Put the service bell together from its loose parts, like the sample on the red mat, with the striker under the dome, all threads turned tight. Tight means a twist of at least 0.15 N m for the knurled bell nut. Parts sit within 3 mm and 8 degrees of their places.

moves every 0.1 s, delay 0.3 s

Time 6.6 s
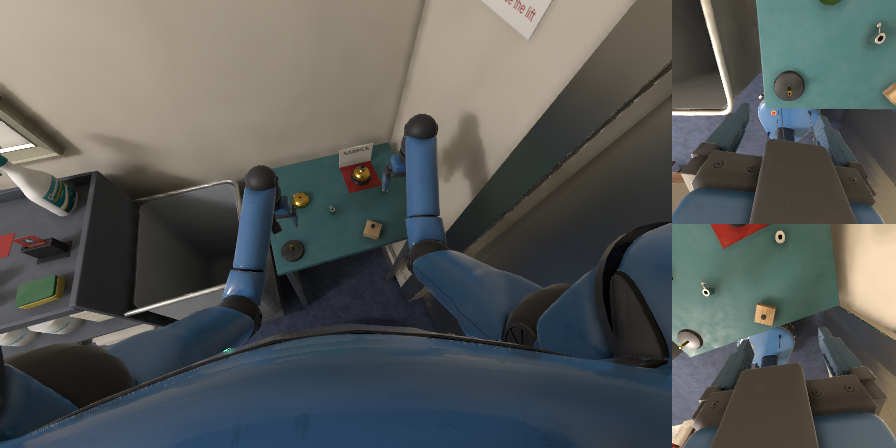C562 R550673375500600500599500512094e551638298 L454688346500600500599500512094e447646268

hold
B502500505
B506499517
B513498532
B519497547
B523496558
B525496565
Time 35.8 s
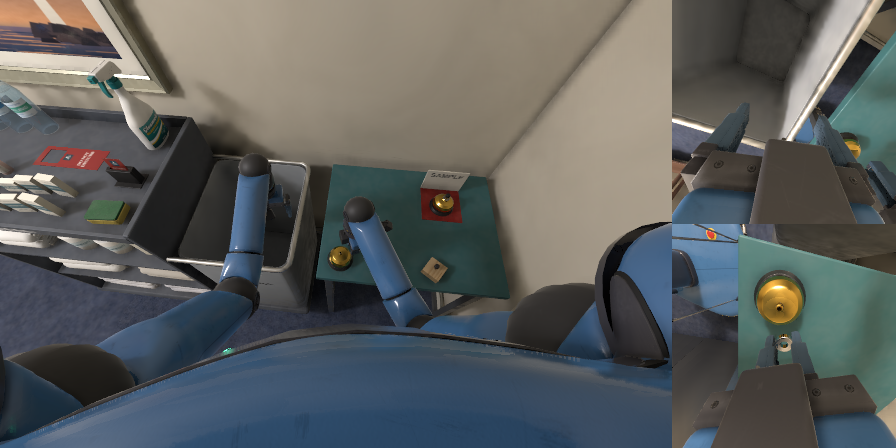C562 R511698331500600501469499595022e547651260 L448688356500600500599500512094e446642277

R494499499500497501500
hold
hold
hold
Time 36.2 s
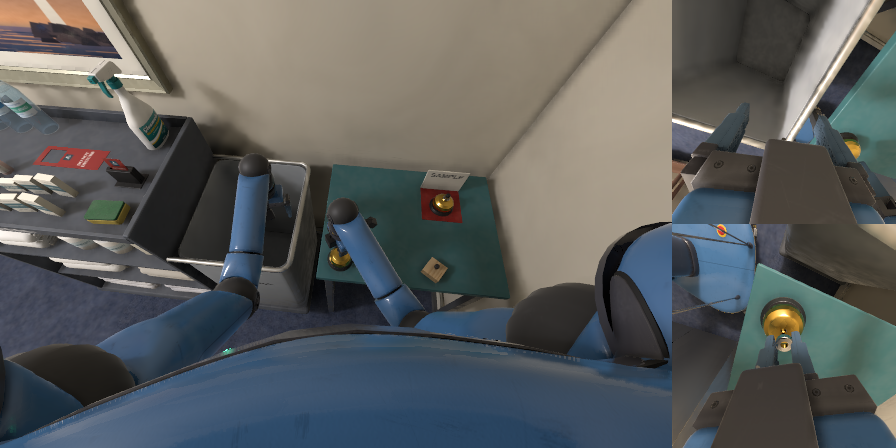C562 R503697330499600500454500589022e544651262 L448688356500600500599500512094e446642277

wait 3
R500503499
R501507499
R501509499
R500509500
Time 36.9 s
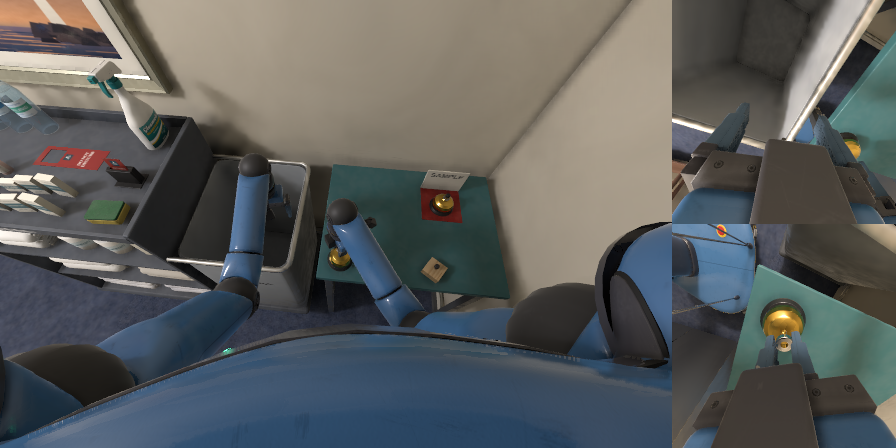C562 R502698330499600500454499589022e544651262 L448688356500600500599500512094e446642277

R500508500
R500506500
hold
hold
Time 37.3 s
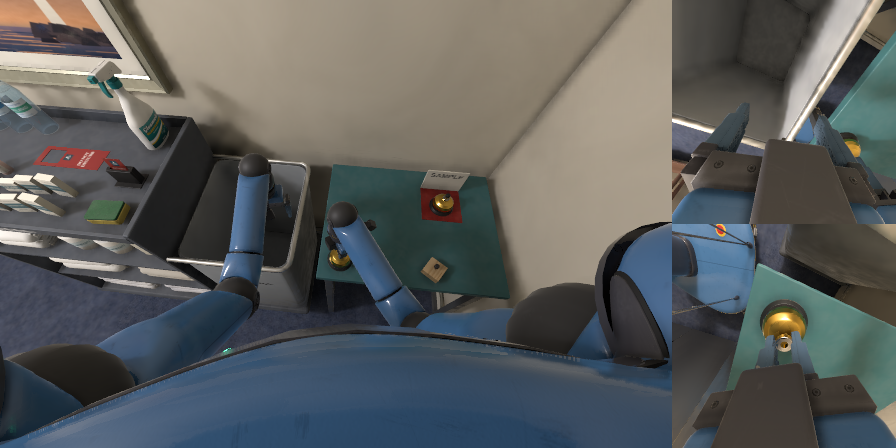C562 R503701329499600500454500589022e545651261 L448688356500600500599500512094e446642277

R500500500
hold
R500500500500502500500
R500500500500514500500
R500500500500527499500
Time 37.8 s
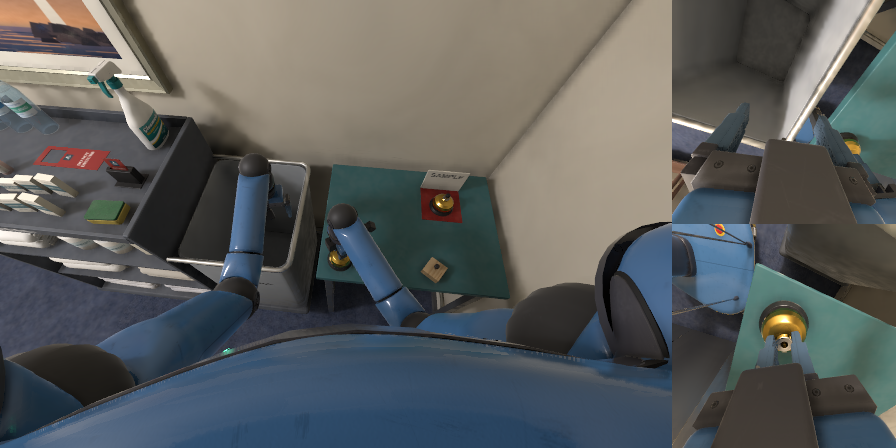C562 R503703329499600500454500589022e545651261 L448688356500600500599500512094e446642277

R500500500500538499500
R500500500500546500500
R500500500500549500500
R500500500500549500500
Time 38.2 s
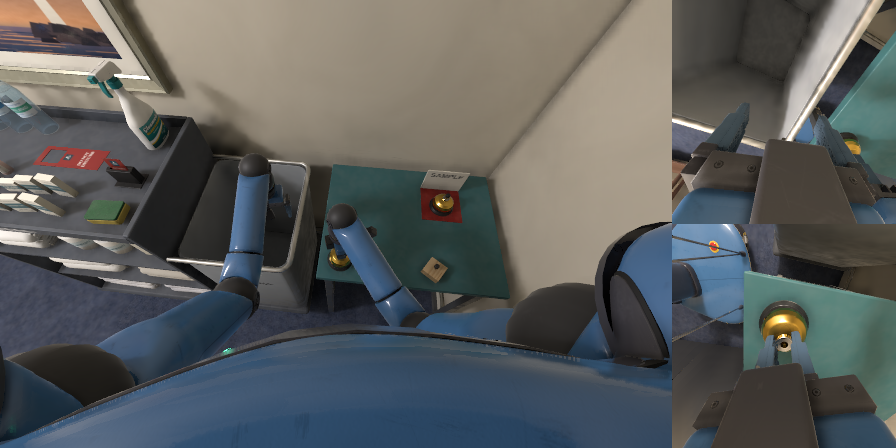C562 R503703329500600500490500599022e544651262 L448688356500600500599500512094e446642277

R500500500500549500500
R500500500500549500500
R500500500500549500500
R500500500500549500500
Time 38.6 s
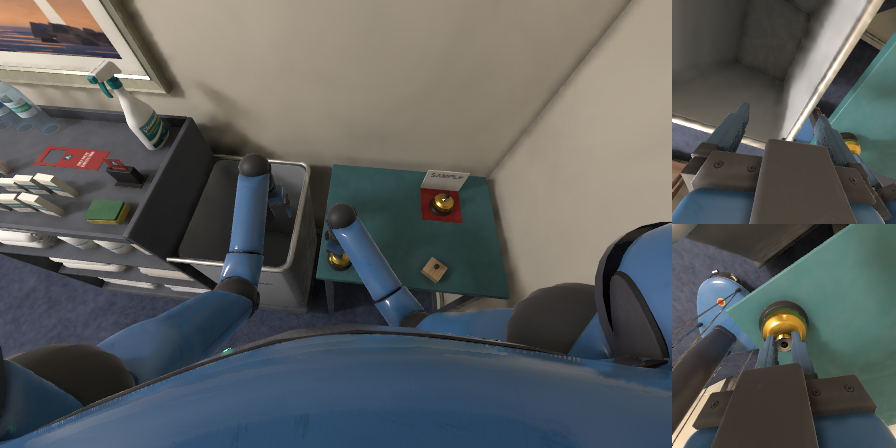C562 R503703329500600500552500585022e544651262 L448688356500600500599500512094e446642277

R500500500500549500500
R500500500500549500500
R500500500500549500500
R500500500500549500500
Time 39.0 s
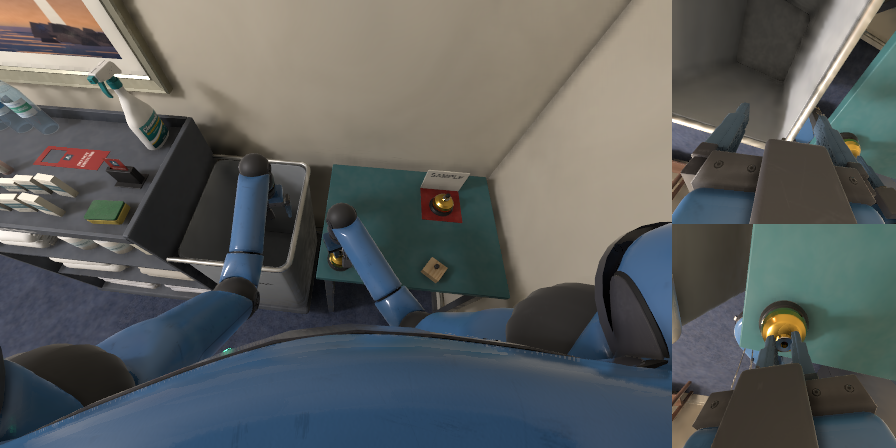C562 R503703329500600500596500527022e544651262 L448688356500600500599500512094e446642277

R500500500500549500500
R500500500501549500500
R500500500501549500500
R500500500500549500500
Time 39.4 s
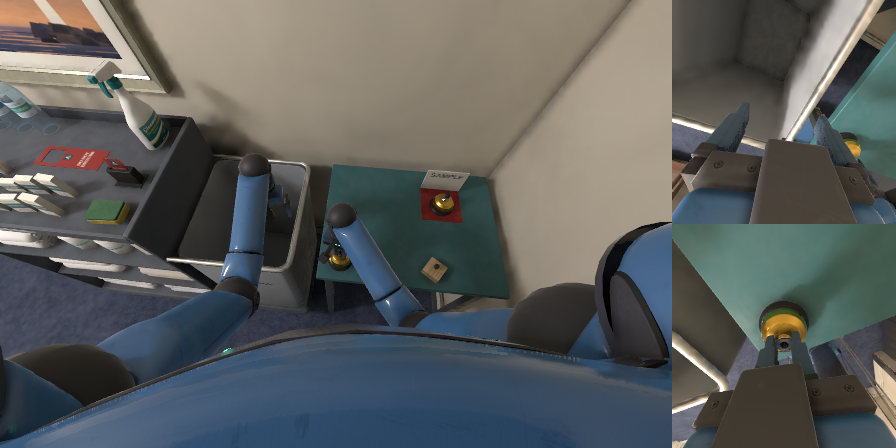C562 R503703329500600500589500455022e544651262 L448688356500600500599500512094e446642277

R500500500500549500500
R500500500500549500500
R500500500500550500500
R500500500500548500500
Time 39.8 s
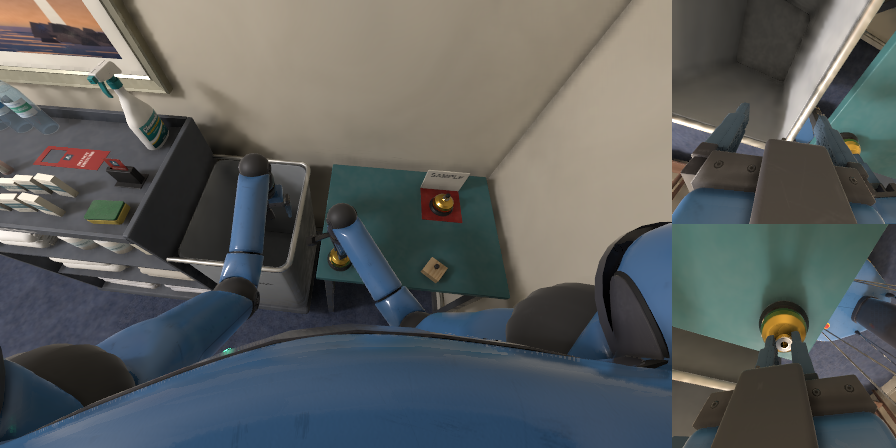C562 R503703329500600500535500406022e544651262 L448688356500600500599500512094e446642277

R500500500500540500500
R500500500500531500511
R500500500500520500500
R500500500500510500500
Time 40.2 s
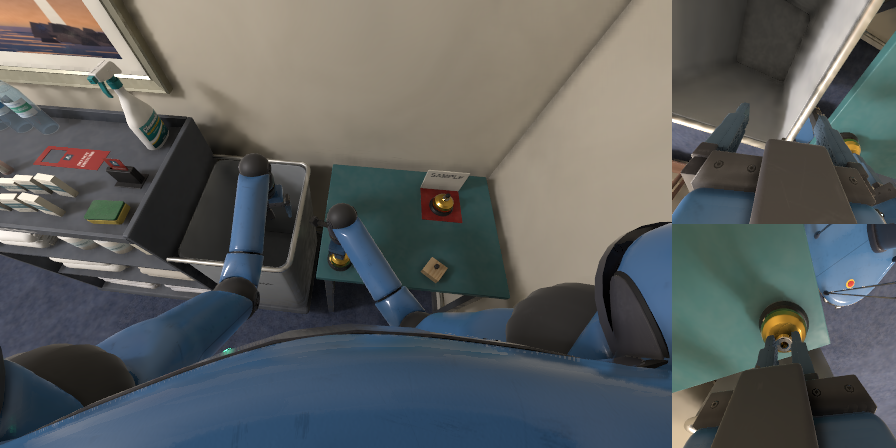C562 R503703329500600500464500407022e544651262 L448688356500600500599500512094e446642277

hold
hold
hold
hold
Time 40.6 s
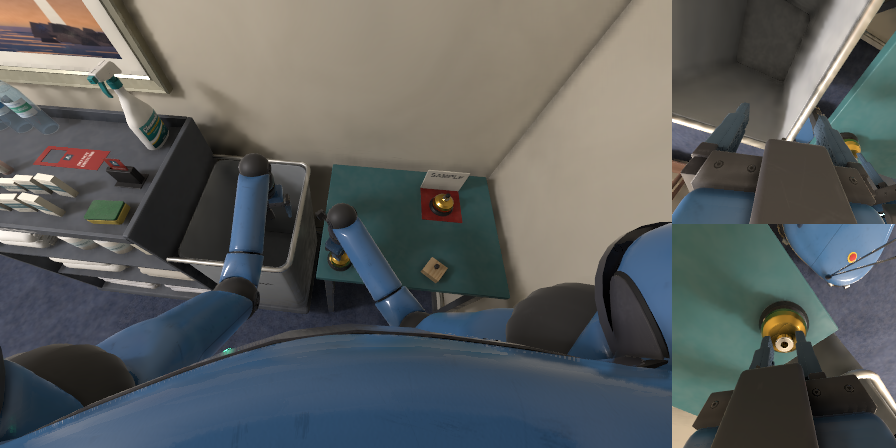C562 R503703329500600500441500419033e544651262 L448688356500600500599500512094e446642277

R500500500500480500500
R500500500500461500500
R500499500500452500500
R500499500500448500500
R500500500500446500500
R500500499500446500500
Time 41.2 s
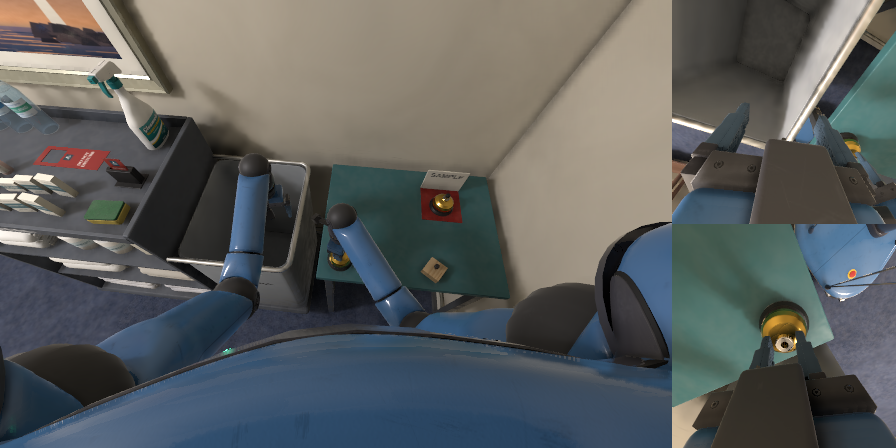C562 R503703329500600500467500406033e544651262 L448688356500600500599500512094e446642277

R500500499500446500500
R500499500500446500500
R500499500500446500500
R500500500500446500500
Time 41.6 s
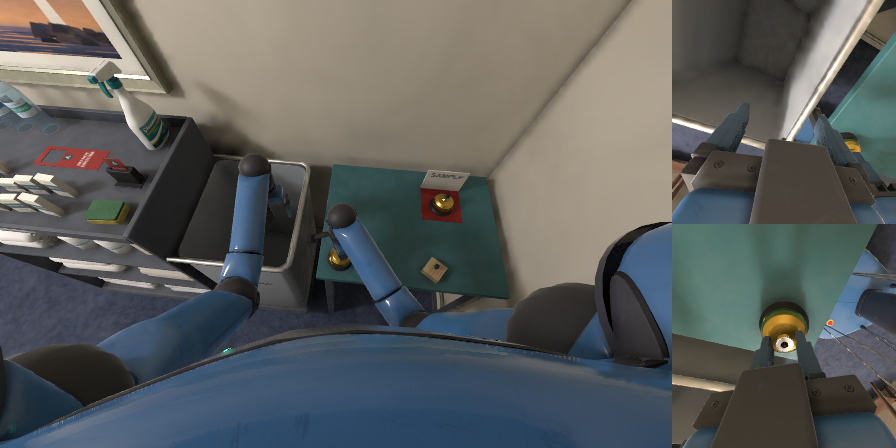C562 R503703329500600500545500411033e545651262 L448688356500600500599500512094e446642277

R500500500500447500500
R500500500499447500500
R500499500499446500500
R500499500500446500500
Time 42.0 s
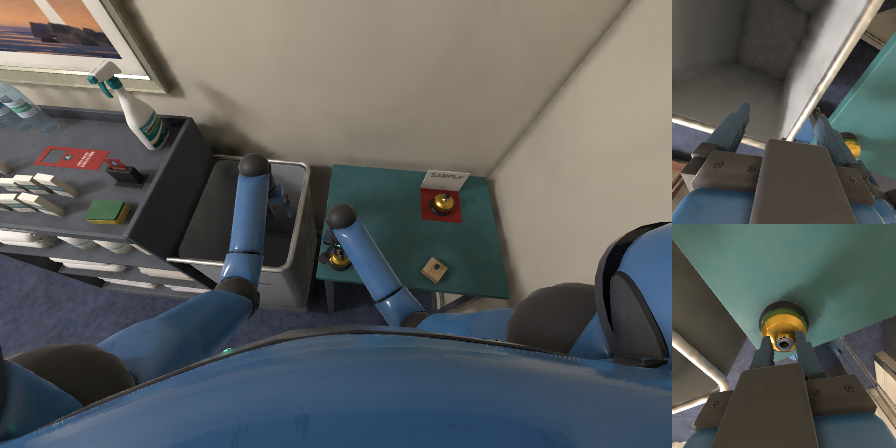C562 R503703329500600500596500473033e545651261 L448688356500600500599500512094e446642277

R500500500500446500500
R500500499500446500500
R500499500500447500500
R500500500500447500500
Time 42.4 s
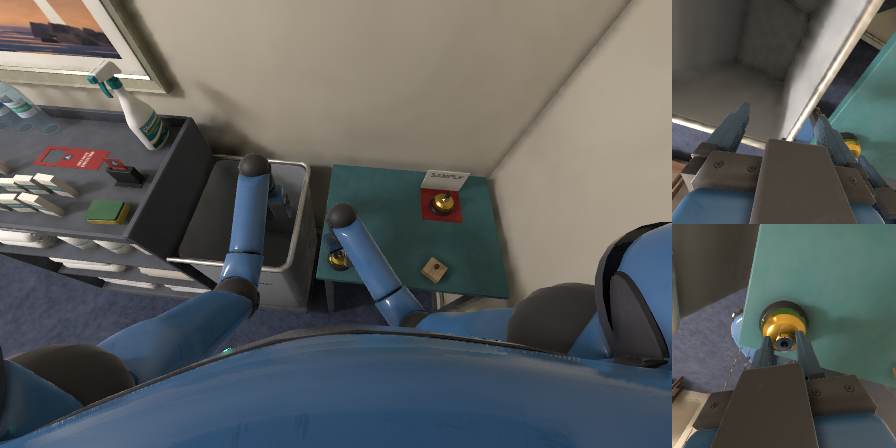C562 R503703329500600500586500551033e544651262 L448688356500600500599500512094e446642277

R500500500500446500500
R500500499500448500467
R500499499500459500500
R500499500500473500500
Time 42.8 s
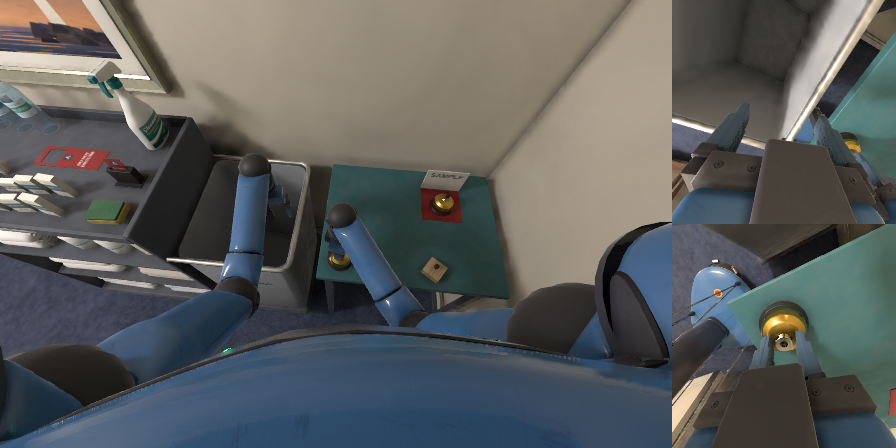C562 R503703330500600500522500598033e544651262 L448688356500600500599500512094e446642277

R500500500
R500501500500501500500
R500501500500513500500
R500501500500524500500
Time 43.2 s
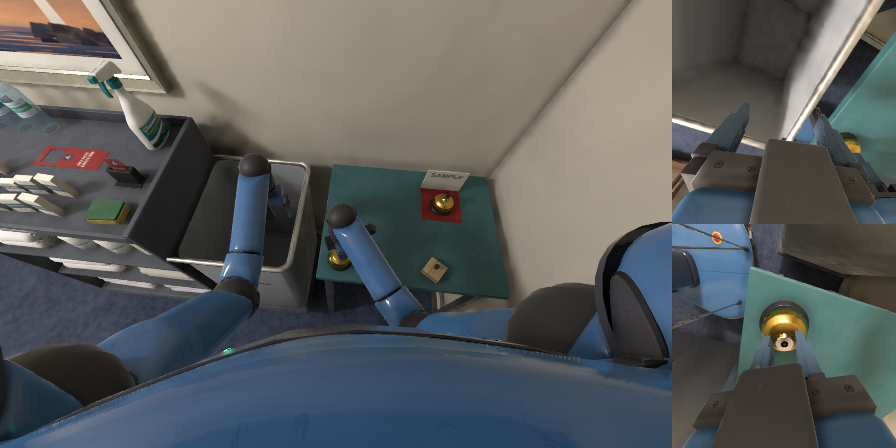C562 R503703329500600500461500592025e544651262 L448688356500600500599500512094e446642277

R500501500500538500500
R500501500500549500500
R500501500500554500500
R500501500500555500500
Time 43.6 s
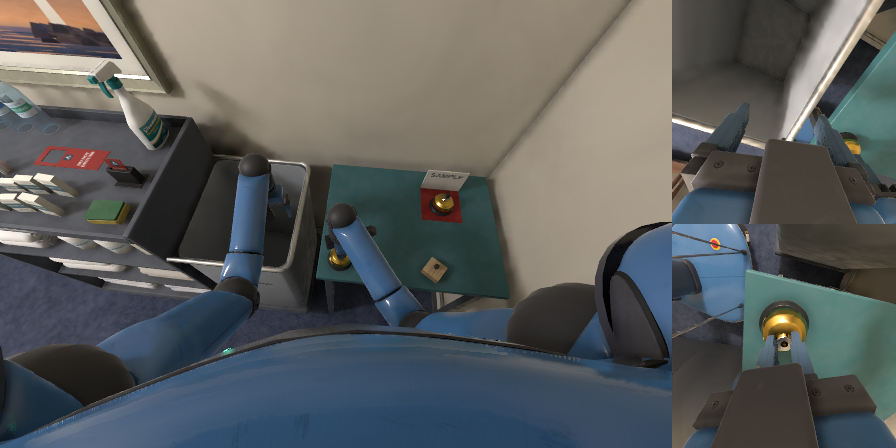C562 R503703329500600500484500599021e544651262 L448688356500600500599500512094e446642277

R500501500500556500500
R500501500500556500500
R500501500500555500500
R500501500500555500500
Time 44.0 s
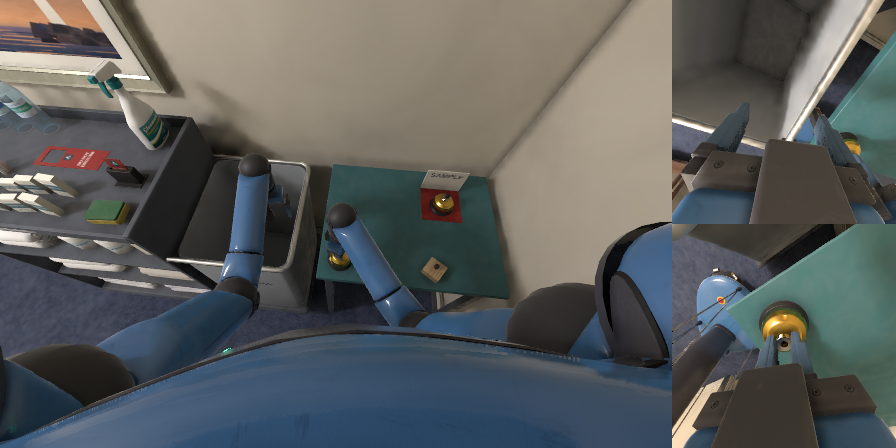C562 R503703330500600500551500586021e544651262 L448688356500600500599500512094e446642277

R500501500500555500500
R500501500500555500500
R500501500500556500500
R500501500500556500500
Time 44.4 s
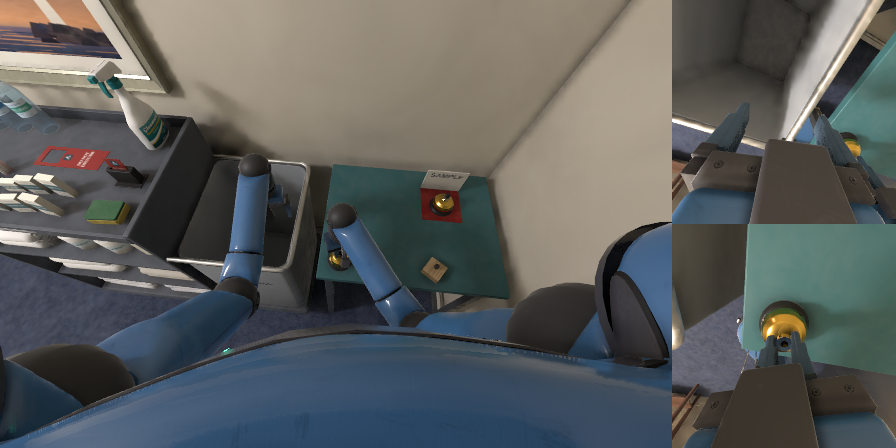C562 R503703330500600500598500521021e544651262 L448688356500600500599500512094e446642277

R500501500500555500500
R500501500500555500500
R500501500500556500500
R500501500500556500500
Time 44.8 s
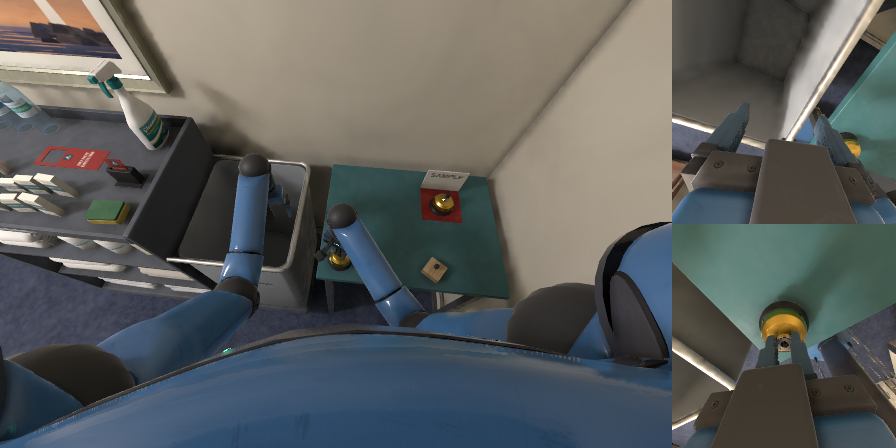C562 R503703330500600500581500442021e544651262 L448688356500600500599500512094e446642277

R500501500500555500500
R500501500500553500500
R500501500500545500500
R500501500500534500512
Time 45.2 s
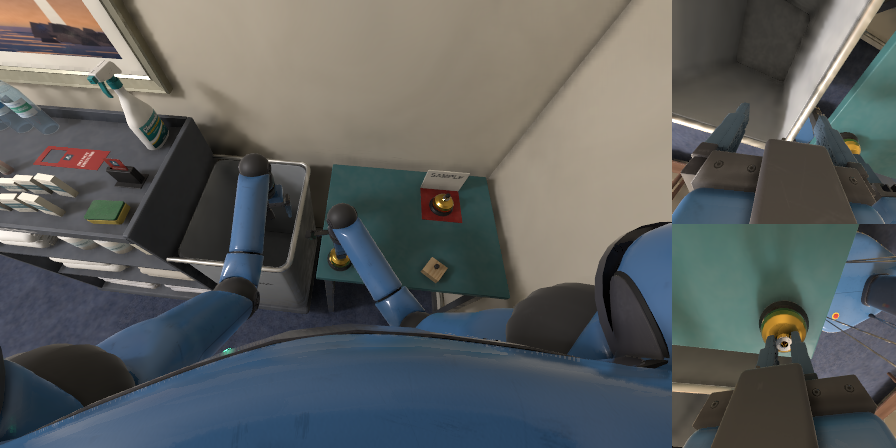C562 R503703330500600500512500401021e545651262 L448688356500600500599500512094e446642277

R500501500500521500500
R500501500500510500500
hold
hold
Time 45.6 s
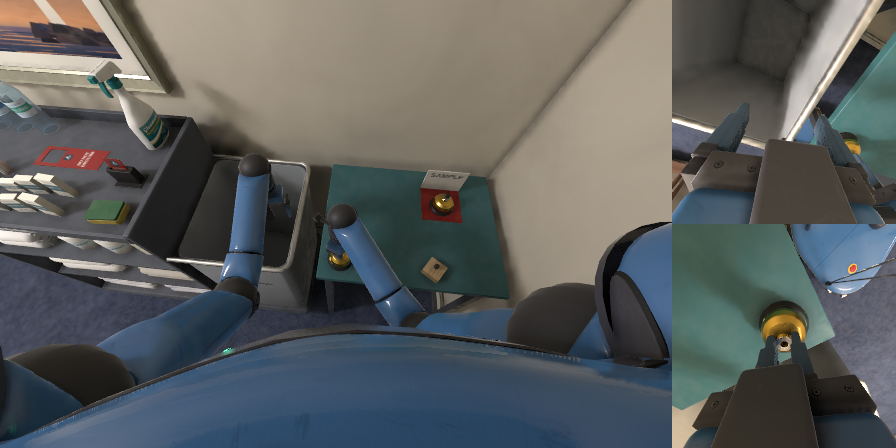C562 R503703329500600500449500414021e545651262 L448688356500600500599500512094e446642277

hold
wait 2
R500500500500481500500
R500500500500461500500
R500499500500451500500
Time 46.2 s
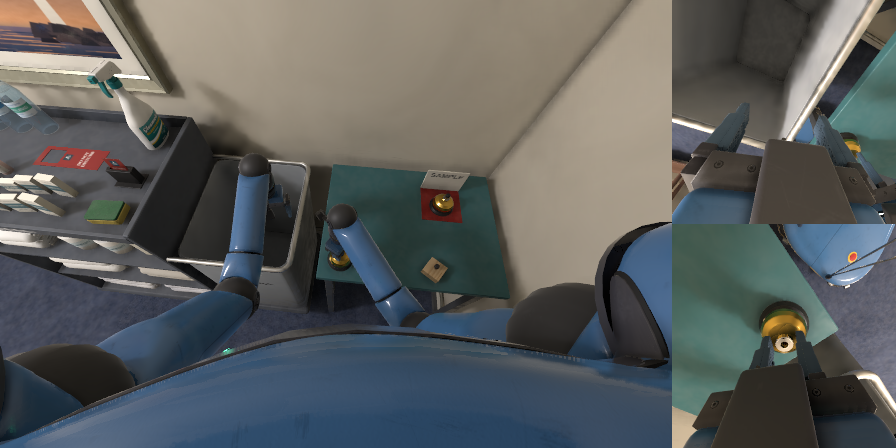C562 R503704329500600500442500419033e545651261 L448688356500600500599500512094e446642277

R500499500500448500500
R500500500500447500500
R500500500500446500500
R500499500500446500500
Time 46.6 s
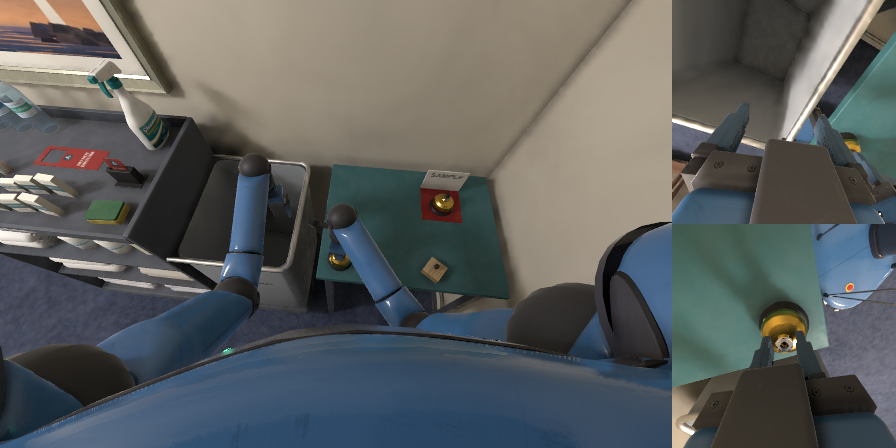C562 R503703329500600500496500400033e545651261 L448688356500600500599500512094e446642277

R500499500500446500500
R500500500500446500500
R500500499500447500500
R500500499500447500500
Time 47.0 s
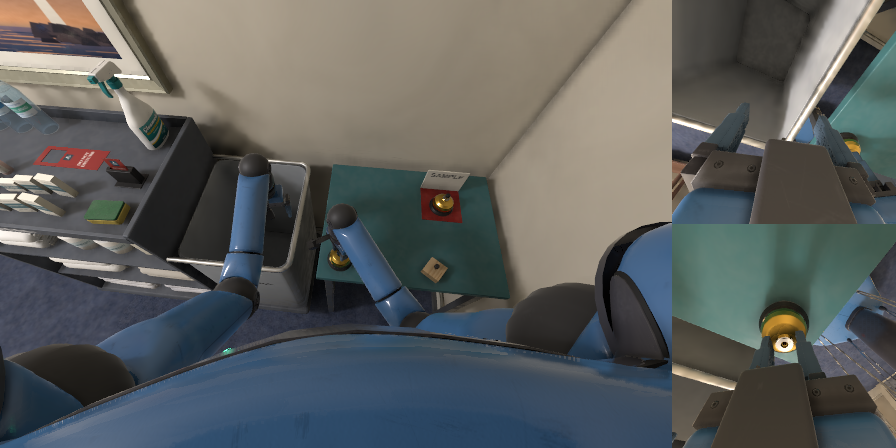C562 R503703329500600500563500422033e545651262 L448688356500600500599500512094e446642277

R500500500500446500500
R500499500500446500500
R500499500500446500500
R500500500500446500500
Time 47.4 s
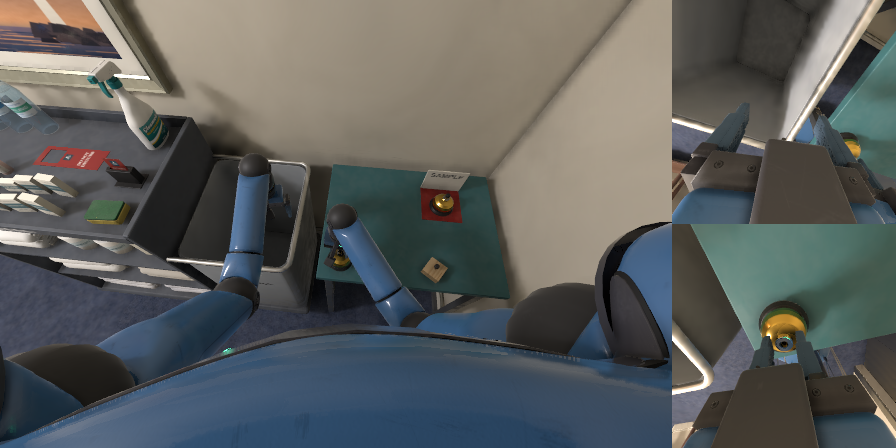C562 R503703329500600500600500492033e545651261 L448688356500600500599500512094e446642277

R500500500500446500500
R500499500500447500500
R500499500500447500500
R500500500500446500500
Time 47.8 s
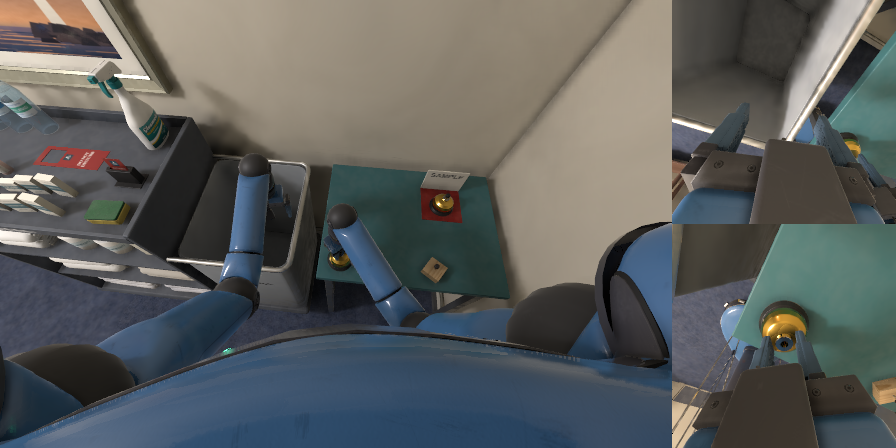C562 R503703329500600500573500568033e545651261 L448688356500600500599500512094e446642277

R500500500500448500467
R500500500500460500500
R500500499501473500500
hold
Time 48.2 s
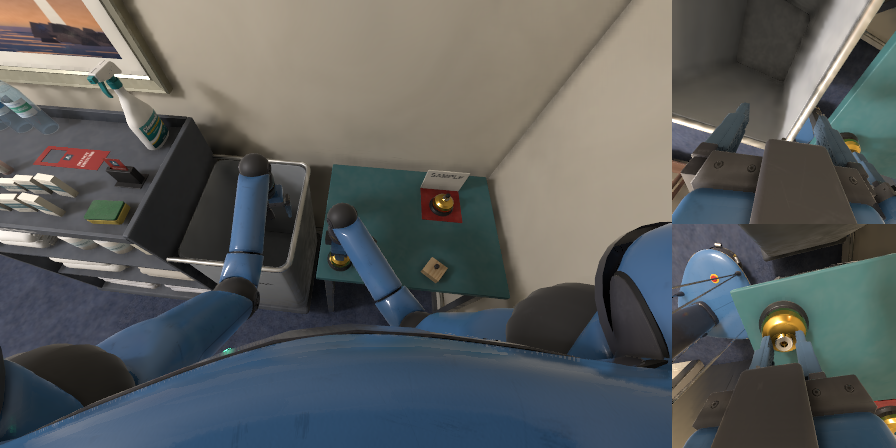C562 R503703329500600500501500600033e544651262 L448688356500600500599500512094e446642277

R500500500500501500500
R500500500500513500500
R500500500500524500500
R500500500500537500500
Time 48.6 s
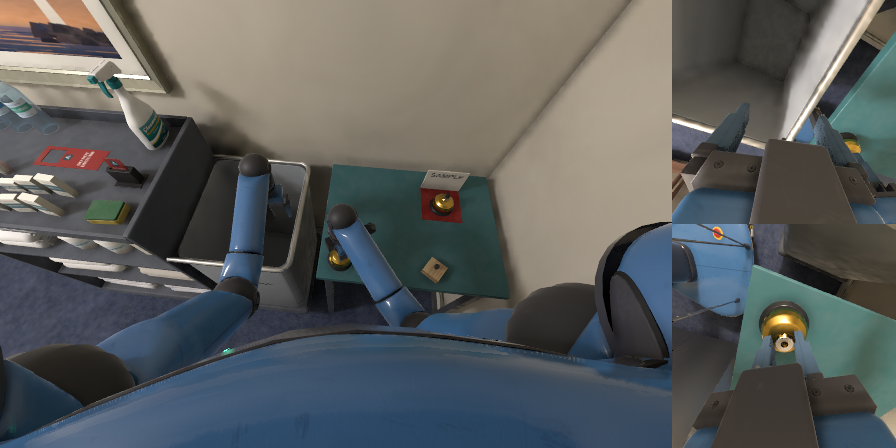C562 R503703329500600500459500591023e545651261 L448688356500600500599500512094e446642277

R500500500499549500500
R500500500500553500500
R500500500500554500500
R500500500500554500500
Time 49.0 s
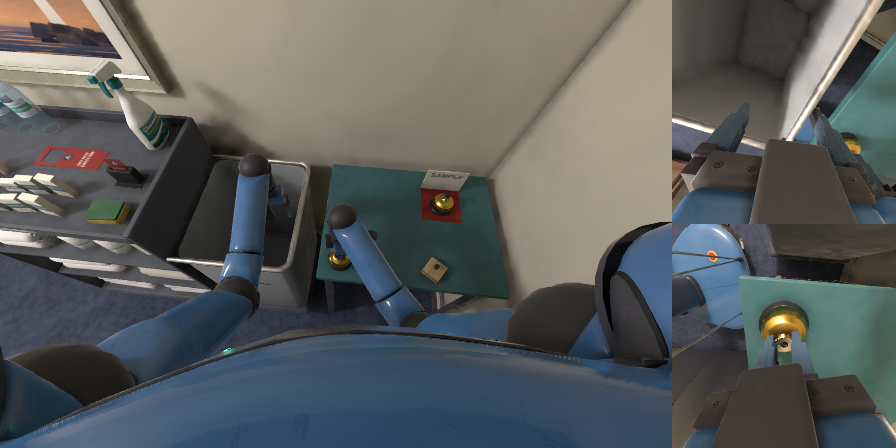C562 R503703329500600500493500600022e545651261 L448688356500600500599500512094e446642277

R500500500500555500500
R500500500500555500500
R500500500500554500500
R500500500500554500500
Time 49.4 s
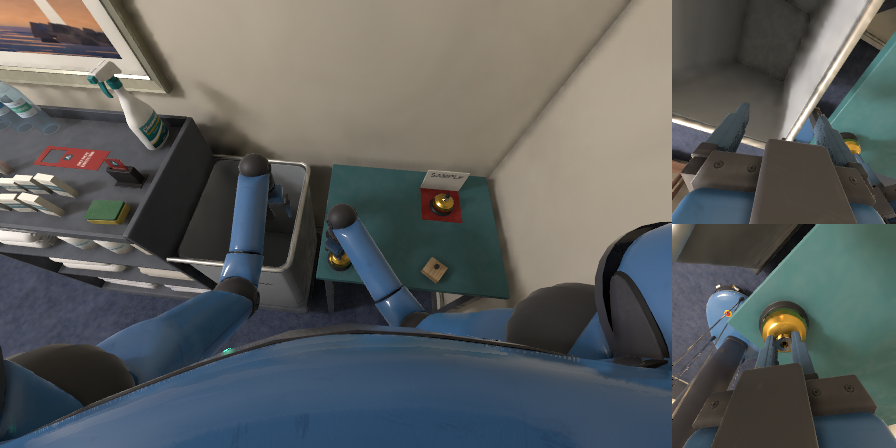C562 R503703329500600500568500573022e545651262 L448688356500600500599500512094e446642277

R500500500500554500500
R500500500500554500500
R500500500500554500500
R500500500500555500500
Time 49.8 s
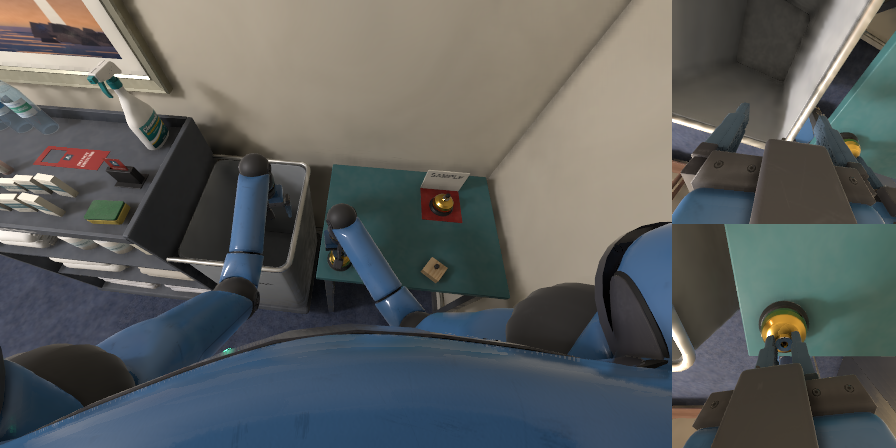C562 R503703329500600500600500499022e544651262 L448688356500600500599500512094e446642277

R500500500500555500500
R500500500500554500500
R500500500500554500500
R500500500500555500500
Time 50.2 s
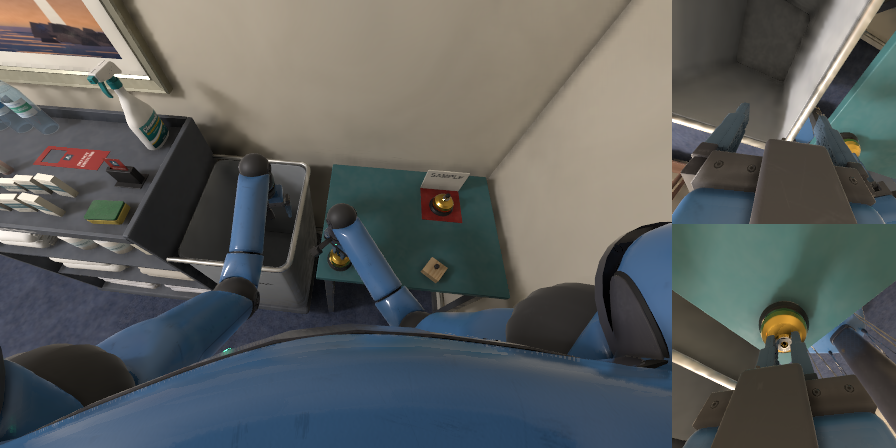C562 R503704330500600500567500426021e544651262 L448688356500600500599500512094e446642277

R500500500500553500500
R500500500500543500500
R500500500500532500512
R500500500500520500500
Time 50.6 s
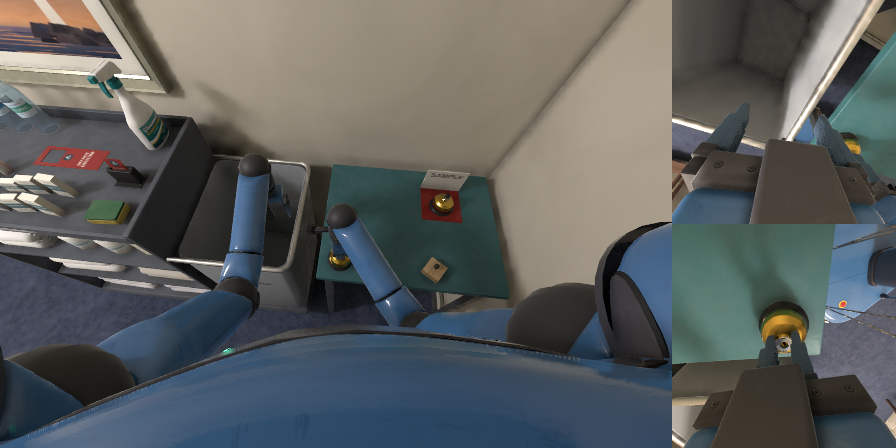C562 R503704329500600500491500400021e544651262 L448688356500600500599500512094e446642277

R500500500500509500500
R500500500500503500500
hold
hold
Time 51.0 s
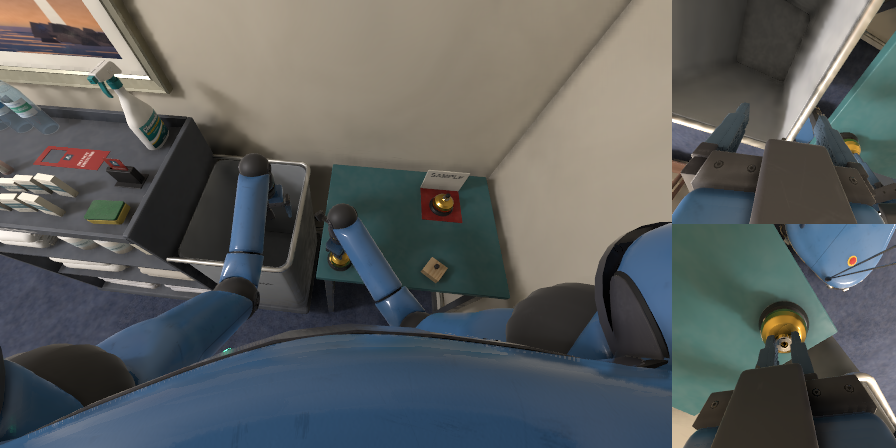C562 R503704329500600500444500417021e545651262 L448688356500600500599500512094e446642277

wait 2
R500500500500480500500
R500500500500460500500
R500499500500452500500
R500499500500448500500
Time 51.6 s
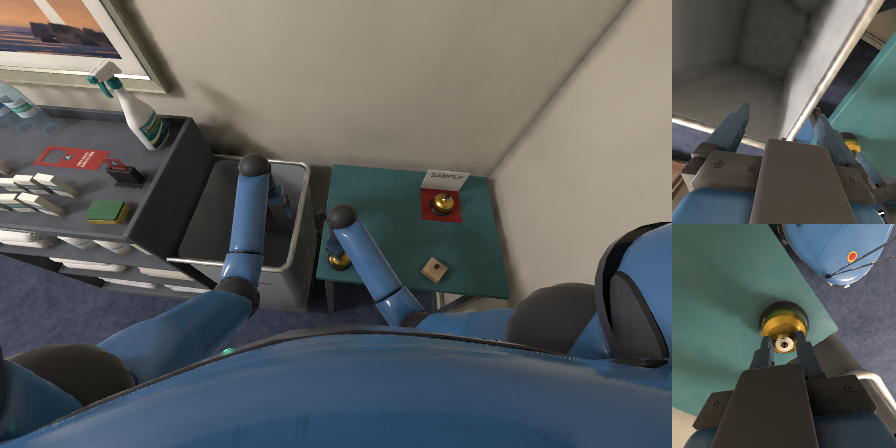C562 R503704329500600500441500419033e545651262 L448688356500600500599500512094e446642277

R500500500500446500500
R500500500500446500500
R500499500500447500500
R500499499500447500500
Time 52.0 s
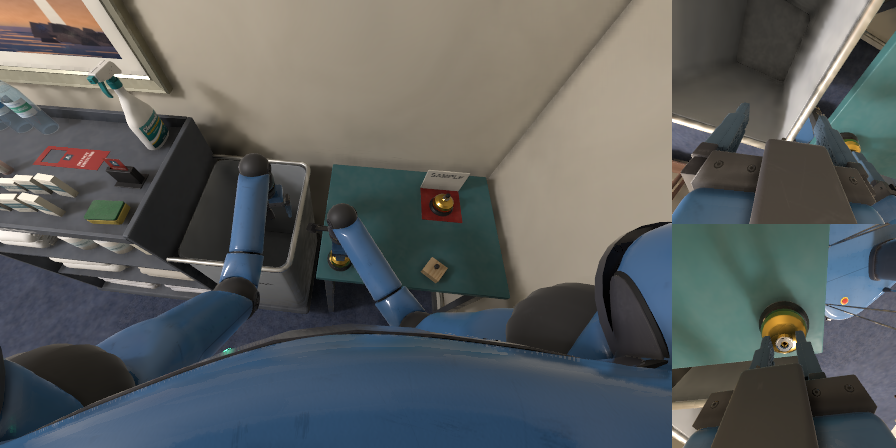C562 R503704329500600500506500400033e544651262 L448688356500600500599500512094e446642277

R500500499500446500500
R500500500500446500500
R500500500500446500500
R500500500500446500500
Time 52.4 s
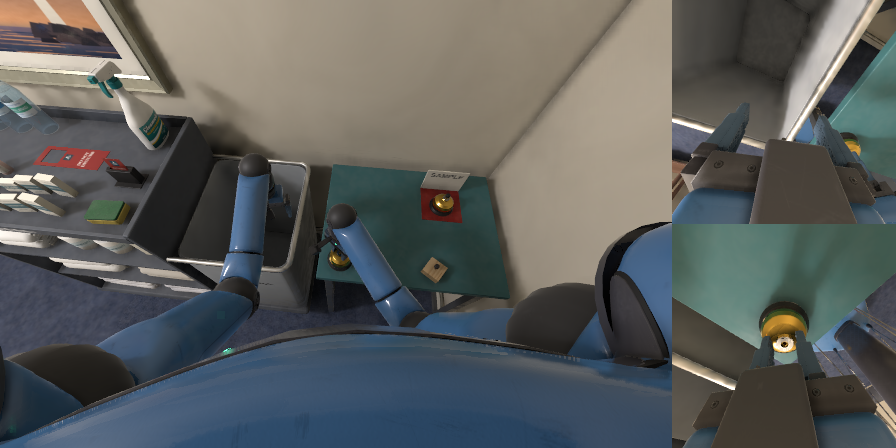C562 R503703329500600500577500436033e544651262 L448688356500600500599500512094e446642277

R500499500500446500500
R500499500500446500500
R500500500500447500500
R500500500500447500500
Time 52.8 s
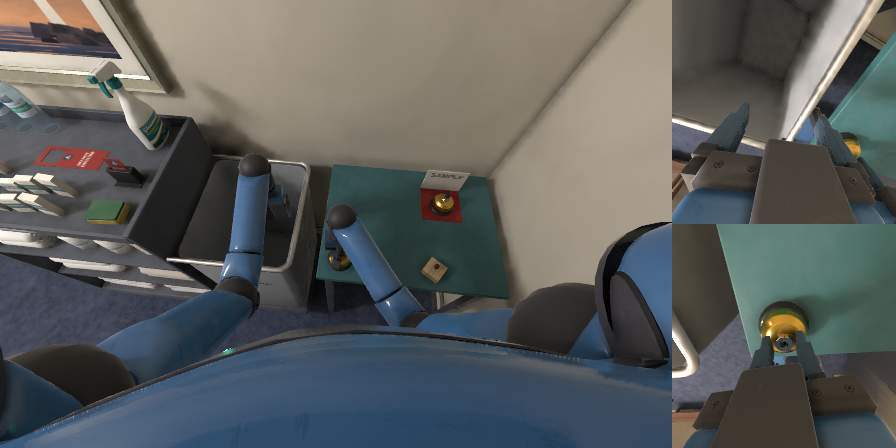C562 R503704329500600500599500513033e545651261 L448688356500600500599500512094e446642277

R500500500500446500500
R500499500500446500500
R500499499500446500500
R500499499500448500467
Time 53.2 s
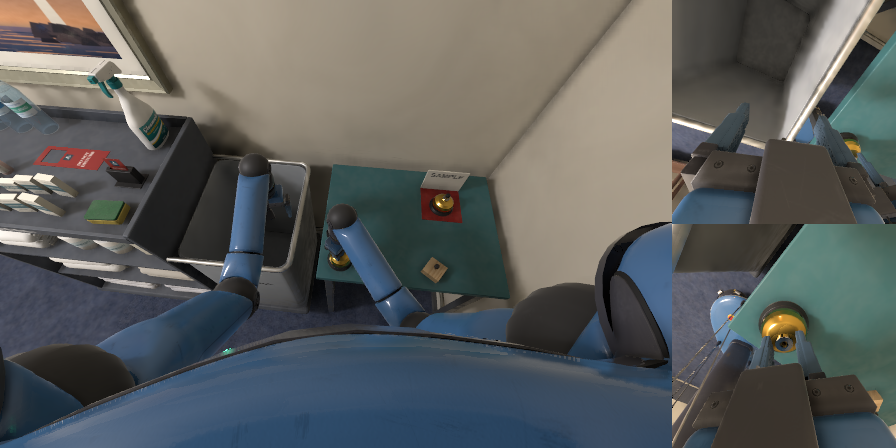C562 R503704329500600500559500581033e545651261 L448688356500600500599500512094e446642277

R500500500500460500500
R500500500500474500500
R500500500500488500500
R500500500500500500500
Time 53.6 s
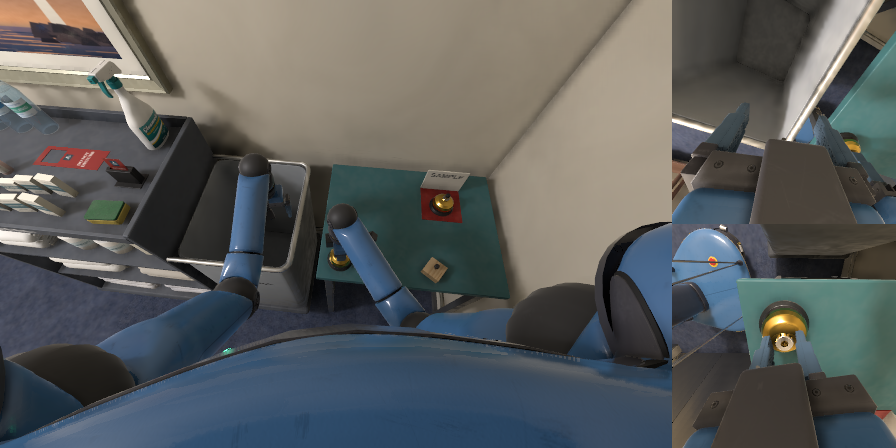C562 R503703329500600500474500597032e545651262 L448688356500600500599500512094e446642277

R500501500500513500500
R500501500500524500500
R500501500500537500500
R500501500500549499500
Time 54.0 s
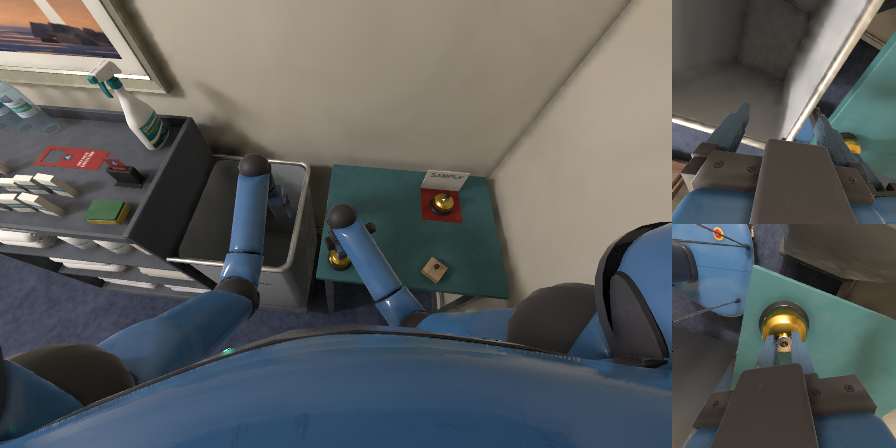C562 R503703329500600500460500592022e545651262 L448688356500600500599500512094e446642277

R500501500500554499500
R500501500500555500500
R500501500500555500500
R500501500500555500500
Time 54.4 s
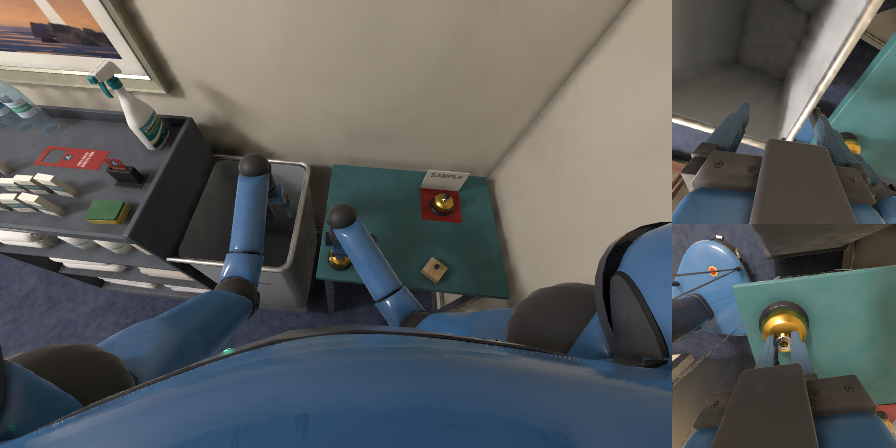C562 R503703330500600500513500599021e544651262 L448688356500600500599500512094e446642277

R500501500500555500500
R500501500500555500500
R500501500500555500500
R500501500500555500500
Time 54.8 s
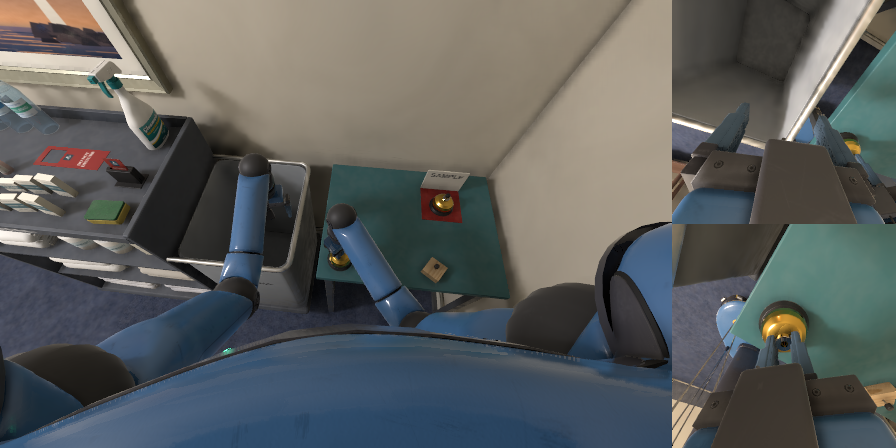C562 R503704330500600500582500558021e544651262 L448688356500600500599500512094e446642277

R500501500500555500500
R500501500500555500500
R500501500500555500500
R500501500500555500500
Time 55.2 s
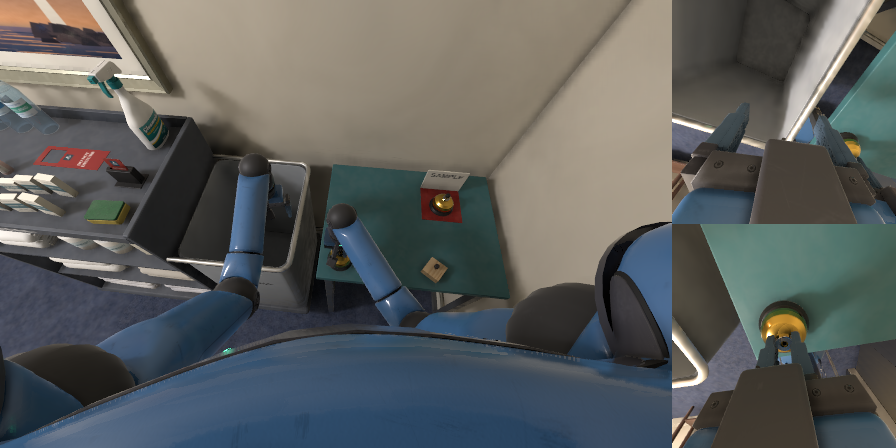C562 R503704329500600500598500479021e544651262 L448688356500600500599500512094e446642277

R500501500500555500500
R500501500500555500500
R500501500500555500500
R500501500500553500500
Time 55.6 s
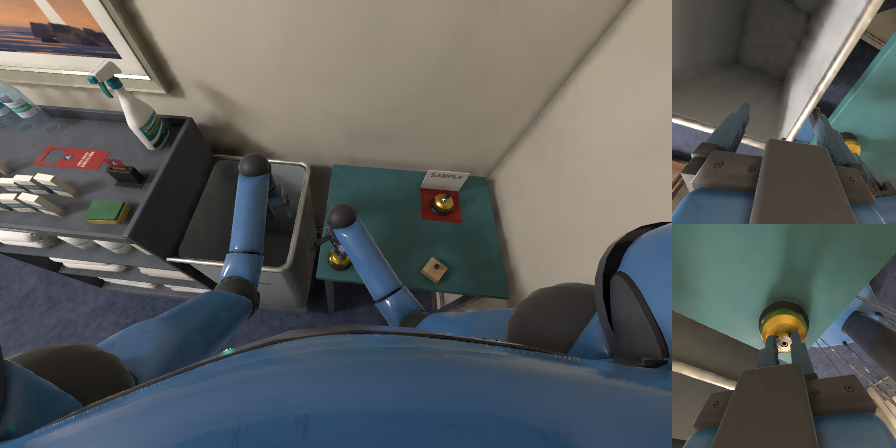C562 R503704330500600500551500414021e544651262 L448688356500600500599500512094e446642277

R500501500500544500500
R500501500500533500512
R500501500500520500500
R500501500500509500500
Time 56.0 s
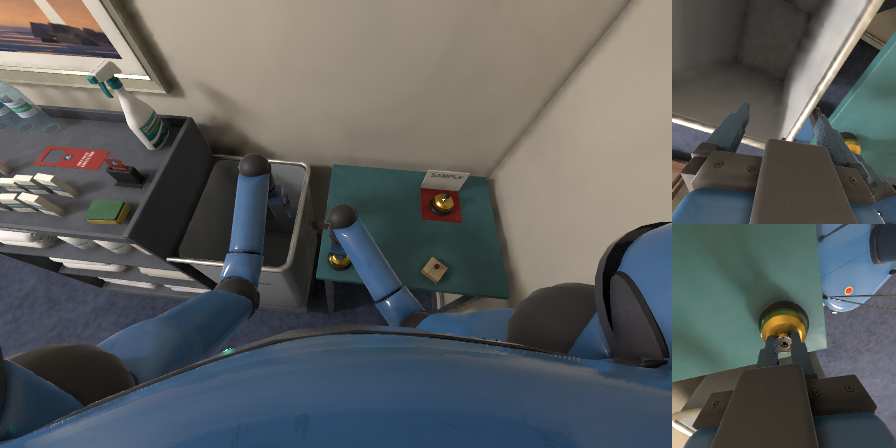C562 R503704330500600500465500406021e545651262 L448688356500600500599500512094e446642277

R500501500500504500500
hold
hold
hold
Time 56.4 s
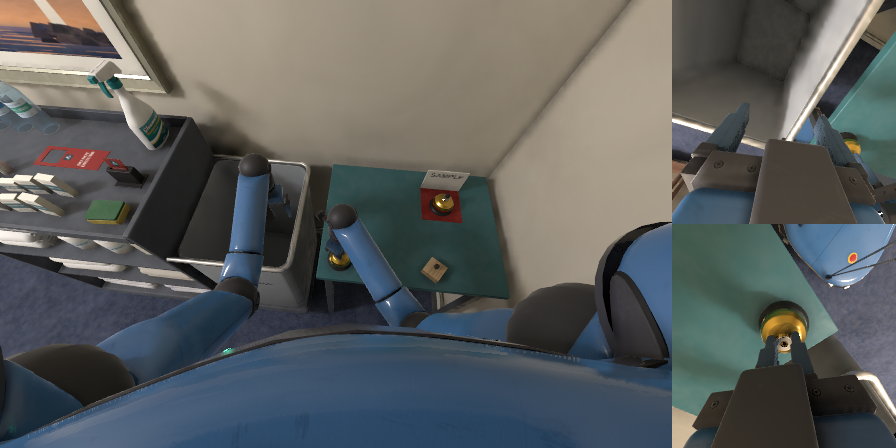C562 R503704330500600500442500418025e545651262 L448688356500600500599500512094e446642277

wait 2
R500499500500480500500
R500499500500460500500
R500499500500451500500
R500500500500448500500
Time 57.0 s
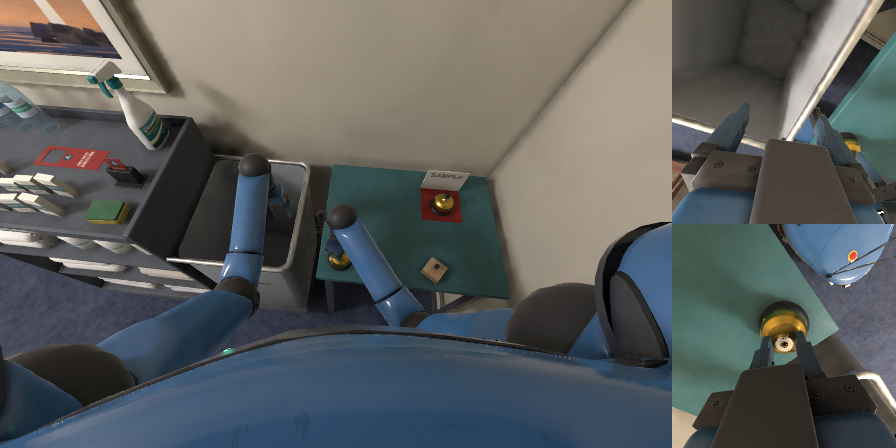C562 R503704329500600500441500419033e545651261 L448688356500600500599500512094e446642277

R500500500500447500500
R500499500500447500500
R500499500500446500500
R500500500500446500500
